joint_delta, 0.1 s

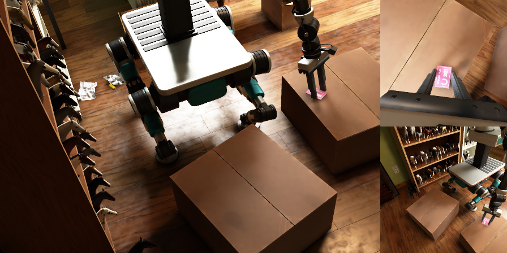R joints -69 108 -14 57 25 6 27, 317 427 222, 22 9 -97, 39 -92 0, 47. Torso joints 21. Camera 1454 -377 1494, -68 16 -72, 35 93 -12

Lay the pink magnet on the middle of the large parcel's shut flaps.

R505453515562492482487489
